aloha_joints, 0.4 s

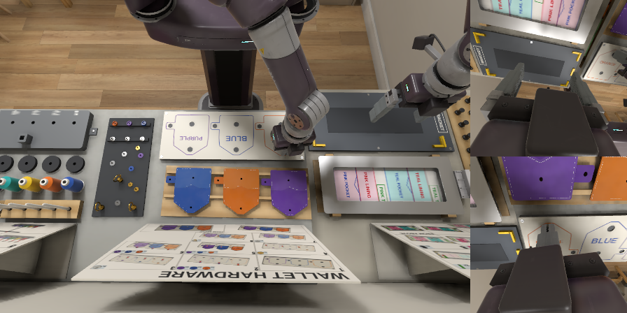R joints -46 57 7 71 0 45 36, 415 176 38, 0 0 -100, 17 -99 1, 2. L joints 35 24 6 106 0 44 -35, 379 412 177, 0 0 -100, 0 -100 0, 94. Torso joints 744. Base. Camera 654 41 682, -32 -1 -95, -1 100 0
[0.609, 0.422, 0.097, 1.855, -0.001, 0.768, -0.609, 1.00, -0.802, 1.001, 0.121, 1.241, -0.008, 0.778, 0.636, 0.03, 0.744, 0.000, 0.000, 0.000]

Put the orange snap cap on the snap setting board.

[0.610, 0.423, 0.097, 1.854, 0.000, 0.768, -0.610, 1.00, -0.798, 1.001, 0.125, 1.244, 0.002, 0.767, 0.616, 0.00, 0.744, 0.000, 0.000, 0.000]
